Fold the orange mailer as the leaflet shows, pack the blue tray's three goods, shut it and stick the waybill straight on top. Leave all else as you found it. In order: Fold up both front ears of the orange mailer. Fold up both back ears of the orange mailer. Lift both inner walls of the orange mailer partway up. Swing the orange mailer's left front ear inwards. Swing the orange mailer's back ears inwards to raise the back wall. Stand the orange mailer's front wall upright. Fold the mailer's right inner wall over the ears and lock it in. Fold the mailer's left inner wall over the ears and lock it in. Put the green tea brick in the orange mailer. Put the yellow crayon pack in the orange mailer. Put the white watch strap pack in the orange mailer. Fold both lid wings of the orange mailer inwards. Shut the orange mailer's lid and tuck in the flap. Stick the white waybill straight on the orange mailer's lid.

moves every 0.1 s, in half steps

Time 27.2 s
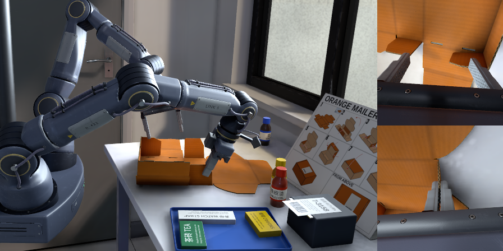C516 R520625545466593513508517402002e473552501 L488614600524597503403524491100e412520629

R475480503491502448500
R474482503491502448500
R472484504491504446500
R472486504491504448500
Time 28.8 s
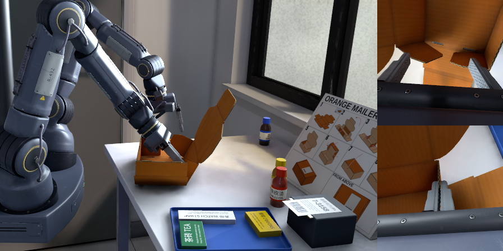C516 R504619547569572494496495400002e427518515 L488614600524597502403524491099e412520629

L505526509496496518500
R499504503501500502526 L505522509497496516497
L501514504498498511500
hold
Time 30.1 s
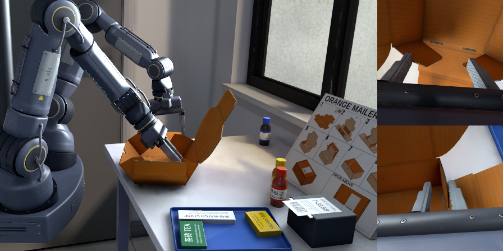C516 R500615547568573495497496400028e423516510 L490616602515599502402515488086e418521629

R452450469511490524484 L482518496498504511491
R459456453517488534500 L483518494499504513500
R463458447519486540490 L483520494499504513493
R471460438518484538500 L485520495497504516500
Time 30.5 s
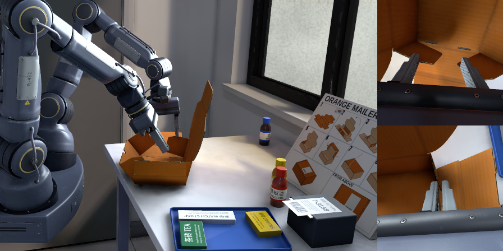C516 R491606539551585508504506400006e415515485 L487617601512599502401512490070e418521629

R479468431518486536500 L486520497496506518494
R488478421517490534500 L488520496496506518500
R497484416514494531494 L490520495498506518500
R502488414511494530500
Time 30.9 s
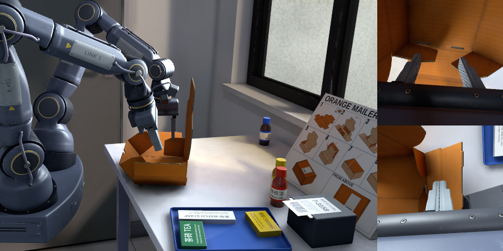C516 R487601526532593521509519402000e407517475 L485617601505600501400505492063e420522629

R503490416510494528500
R500494449506496517500 L497516499498502507500
R501498478 L497516499498502507497
hold
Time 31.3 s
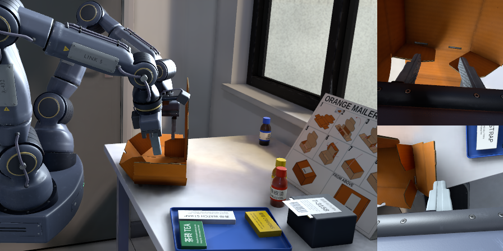C516 R487599512516595527508526404000e408518474 L485618601502600501400502493063e421523629

hold
hold
hold
hold
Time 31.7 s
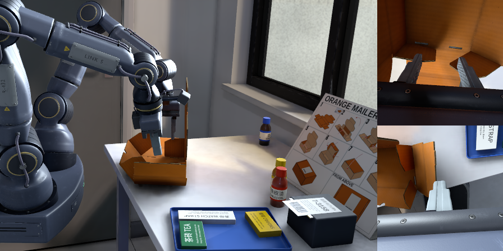C516 R488599512516595527508526404000e408518474 L485618601502600501400502493060e421523629

hold
hold
hold
R502500499
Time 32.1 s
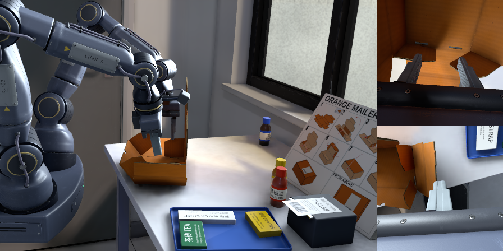C516 R488599512516595527508526404000e408518474 L485618601502600501400502493060e421523629

hold
hold
hold
R478508538500500504500 L497512499487500505500
R456516578498500507500 L499508498475500503503
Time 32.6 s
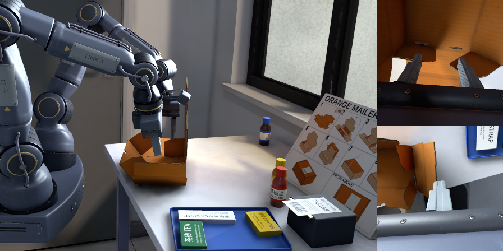C516 R488599512516595527508526404000e408518475 L485618601502600500400502493060e421523630

R445518599498500507500 L502504499469500503500
R446516595500500506500 L504502499471500502500
R446518597501500508500 L503502497477500502500
R446520597501500508500 L500502494484500504500
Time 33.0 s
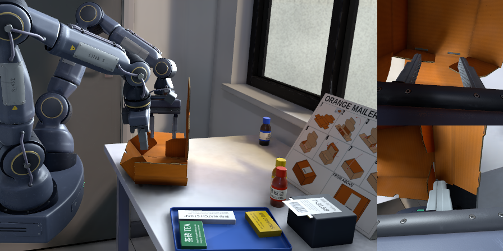C516 R476604534510596526507526404000e411517477 L486617600503598479400501493062e418523634

R448518594500500506500 L498504490491500503500
R446518595500500506500 L498504488493500505500
R445518593501500508500 L497508491
R446518595501500508500 L495510493498502505500
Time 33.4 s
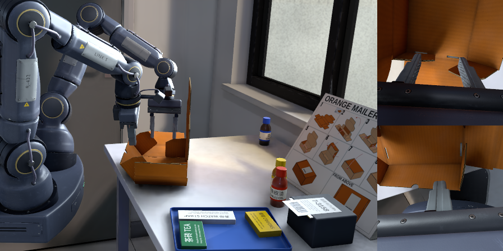C516 R466607551506596526505525403000e416516485 L486617599501597475400499492062e419524634

R444518597501500508500e523496566 L494512496498502505500
R448520594500500506500 L494514496
R454530588500500506500 L495514498500500504500
R463544573
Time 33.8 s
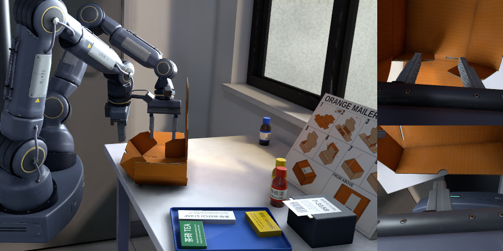C516 R455611571501597525504525403000e421515500 L485617599501597474400499493062e419524635

R482558549501500504500 L495514498
R500564528
R519540510
R533506503
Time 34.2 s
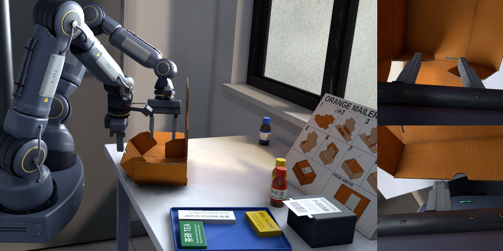C516 R453623580499597525503525403000e427518511 L485617599501597474400499493062e419524635

R540484500
R540484500
R539490501
R534494500
